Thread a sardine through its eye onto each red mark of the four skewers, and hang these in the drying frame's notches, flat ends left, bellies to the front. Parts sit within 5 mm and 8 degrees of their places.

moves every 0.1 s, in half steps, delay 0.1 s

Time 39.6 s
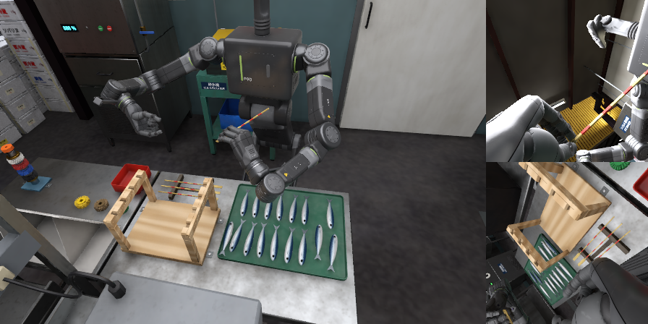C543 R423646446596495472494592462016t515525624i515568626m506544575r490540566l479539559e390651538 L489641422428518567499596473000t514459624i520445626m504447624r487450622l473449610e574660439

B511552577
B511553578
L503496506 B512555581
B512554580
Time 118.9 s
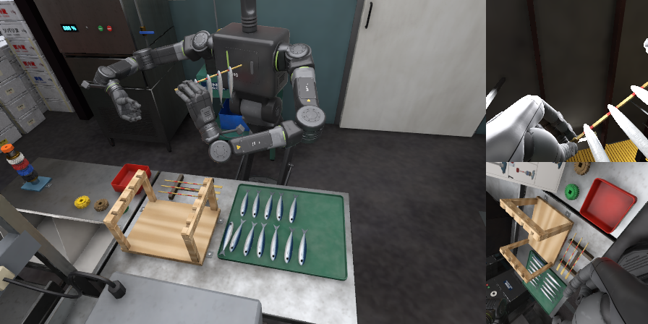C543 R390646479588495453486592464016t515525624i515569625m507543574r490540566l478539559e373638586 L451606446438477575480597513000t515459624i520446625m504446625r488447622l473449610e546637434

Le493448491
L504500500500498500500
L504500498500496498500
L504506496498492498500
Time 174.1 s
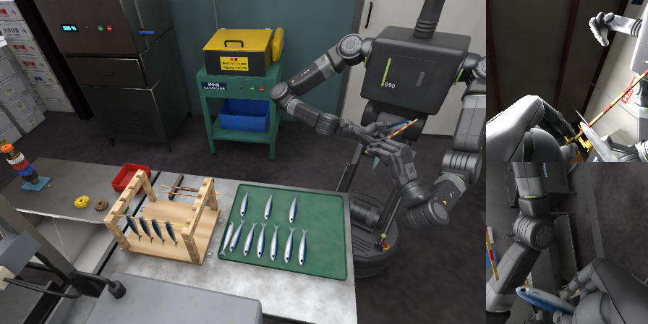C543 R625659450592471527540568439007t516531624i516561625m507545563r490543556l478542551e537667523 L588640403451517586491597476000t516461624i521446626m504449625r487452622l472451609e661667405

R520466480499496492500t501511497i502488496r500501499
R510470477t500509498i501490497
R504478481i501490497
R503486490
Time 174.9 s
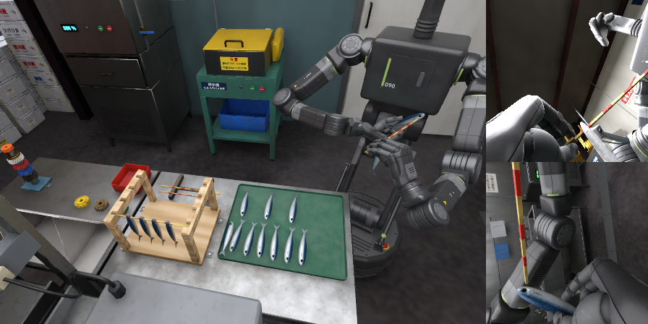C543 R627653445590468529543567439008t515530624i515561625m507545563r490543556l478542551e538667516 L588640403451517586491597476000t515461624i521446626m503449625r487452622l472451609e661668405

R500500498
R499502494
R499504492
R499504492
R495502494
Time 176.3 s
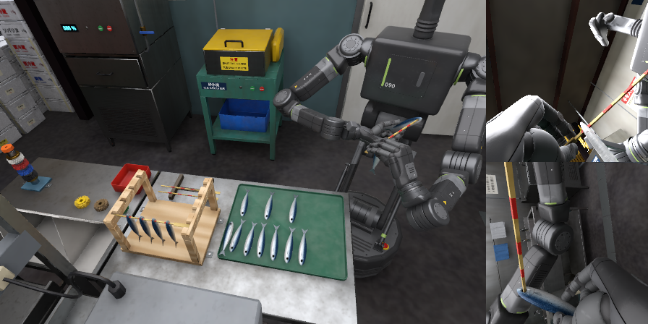C543 R624654442590468529543567439008t515530624i515561625m507545563r490543556l478542551e539667514 L588640403451517586491597476000t515461624i521446626m503449625r487452622l472451609e661668405

R483496488500500502500e493488493
R472498481e495490490
R463496474
R456498469500500502500
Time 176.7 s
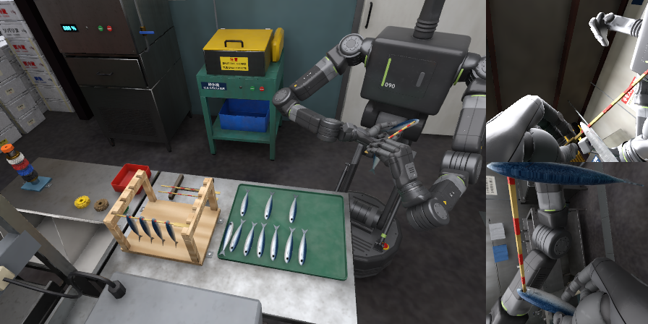C543 R618654438591469529542567439008t515530624i515561625m507545563r490543556l478542551e538666513 L588640403451517586491597476000t515461624i521446626m503449625r487452622l472451609e661668405

R454496467
R454496467
R452496467500500502500
R452496467
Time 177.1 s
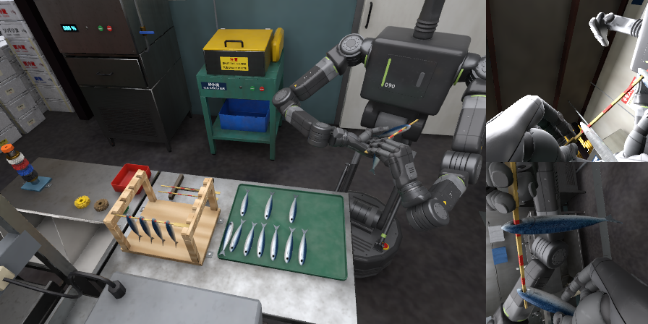C543 R609654431591470529542568439008t515530624i515561625m507545563r490543556l478542551e537664509 L588640402451517586491597476000t515461624i521446626m503449625r487452622l472451609e661668405

R454496469
R456498469502500502500
R461496470
R465498476
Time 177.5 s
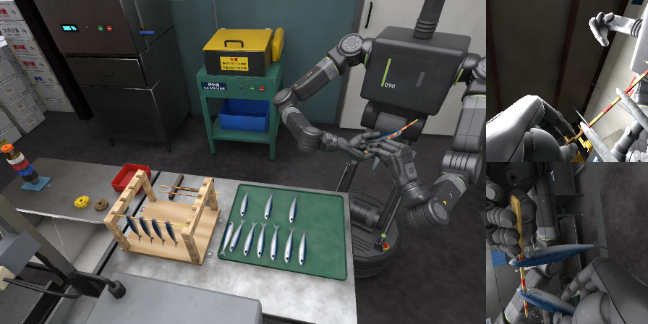C543 R599654425591471529541569440008t515530624i515561625m507545563r490543556l478542551e537661504 L588640402451517586491597476000t515461624i521446626m503449625r487452622l472451609e661668405

R476498484
R487498491
R496496496
Lt500487495m501504498r501503498
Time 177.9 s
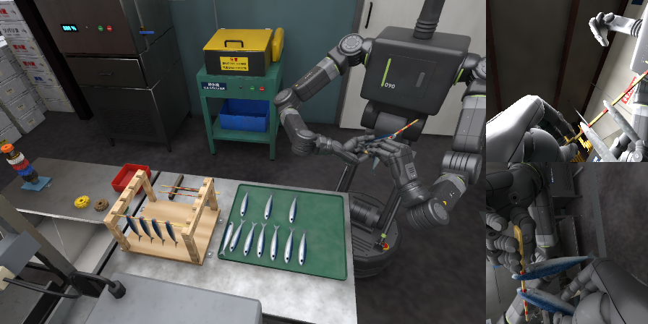C543 R595653422591471529541569440008t515530624i515561625m507545563r490543556l478542551e538660502 L588640403451517586491597476000t515461624i521446626m503449625r487452622l472451609e661668405

hold
hold
R502500500
R500500500
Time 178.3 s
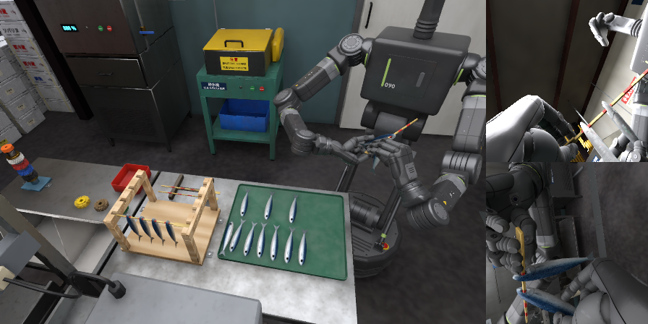C543 R595653422591471529541569440008t515530624i515561625m507545563r490543556l478542551e538660502 L588640402451517586491597476000t516461624i521446626m504449625r488452621l472451609e661668405

hold
Rt501508498i501493498
Rt500503499i500498499
Rt500499500i500501500
R502504502t500498500i500501500
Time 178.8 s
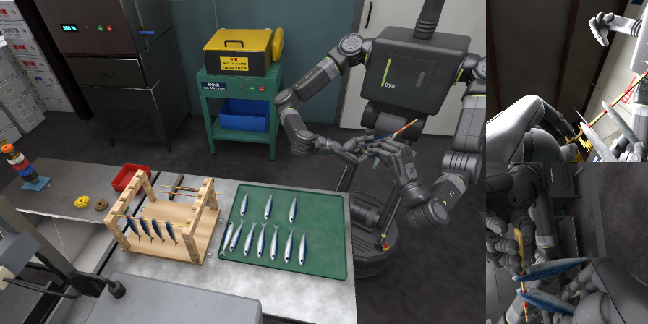C543 R595654422591471529541569440010t515529624i515562626m507545563r490543556l478542551e538660502 L588640402451517586491597476000t515461624i521446626m504449625r488452621l472451609e661668405

R502514502t500498500i500501500
R502534502t500498500i500502500
R502550502t500496500i500506500m500500502r500499501l500499501e506512503 Lt500486495r500501499
R502564500500502502500t500497500r500499502l501498503
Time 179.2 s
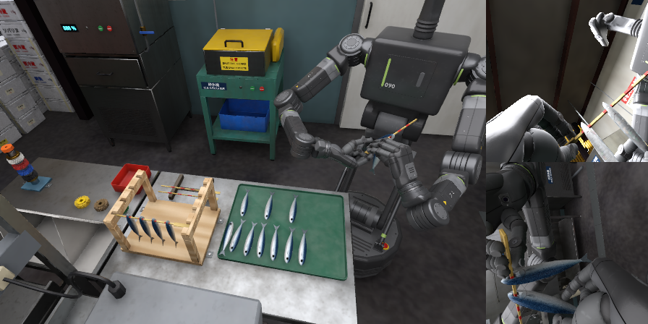C543 R595660422591471529541569440014t515526624i515565626m507545563r490543556l478541551e539662502 L588640403451517586491597476000t515461624i521446626m504449625r488452621l472451609e661668405

R498570500500502504500m500499507r500498506l501498505
R490570499503506510500m500500506r500499504
R481560496506510517500m500500506r500498506
R467546492509518531500r500499505l500500502
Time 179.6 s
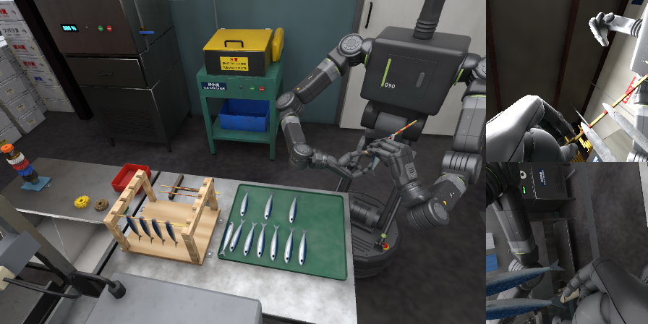C543 R593674421594476525534572440017t515524624i515569626m507544570r490541561l479539556e540665504 L588640402451517586491597476000t515461624i521446625m504449625r488451621l472451609e661668405

R455536489514524541500
R444528488515528547500m499500502l500500502
R444524488515530549500r500500501l500500502
R442522486516532551500
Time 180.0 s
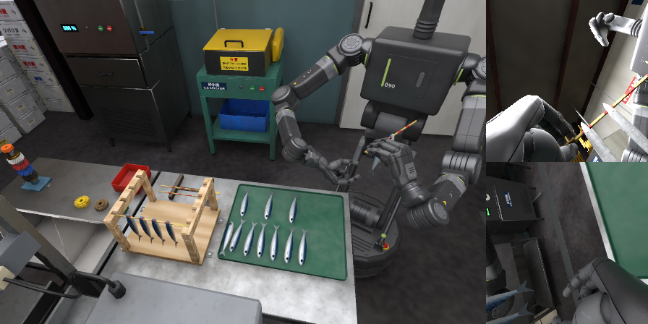C543 R583682418600503506501584445017t515524624i515569626m506544572r490540565l478539558e534657508 L588640403451517586491597476000t515461624i521446625m504449625r488451621l472451609e661668405

R444524488516532551500m500500502
R444526488514534551500l501500501
R445526490514534551500e479450506 L502498502502500498500e508496495
R447526492512534551500 L502498504504500496500e511498493
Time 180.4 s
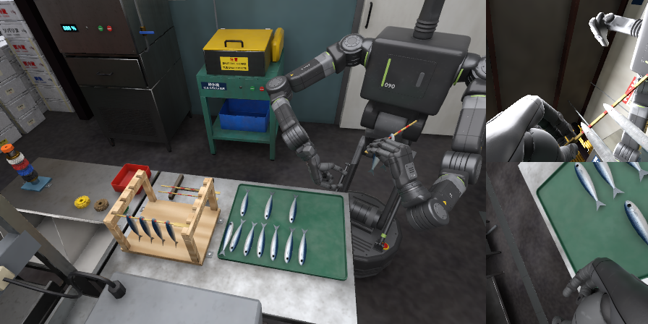C543 R571688415592537486461582459017t515524624i515569626m506544574r490540566l479539559e529648511 L588640403451517586491597476000t515461624i521446625m504449625r488451621l472451609e662668404

R447526492512534551500 L500498504503500494500e513498493
R449528493511534549500 L502498504503500494500e512500495
R447528496509536549500 L502498502502498496500e510498495
R449528497509536549500 Le506498495
